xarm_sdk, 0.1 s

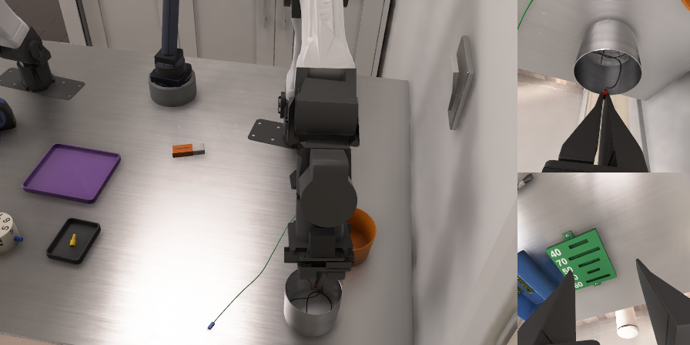R 397 -297 127, 4 0 -100, 6 100 0, 75. L 442 418 90, 39 14 -91, -29 96 2, 4. Camera 871 476 701, -69 -22 -69, -31 95 0
right.set_servo_cartesian([396.9, -296.6, 127.4, 179.9, 2.3, 176.8])
right.set_gripper_position(850)
left.set_servo_cartesian([442.5, 418.1, 89.9, 178.5, 24.8, -163.6])
left.set_gripper_position(42)

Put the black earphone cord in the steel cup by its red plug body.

right.set_servo_cartesian([396.8, -296.5, 127.3, 179.9, 2.3, 176.8])
left.set_servo_cartesian([446.2, 420.1, 84.4, 178.5, 24.9, -163.7])
left.set_gripper_position(0)
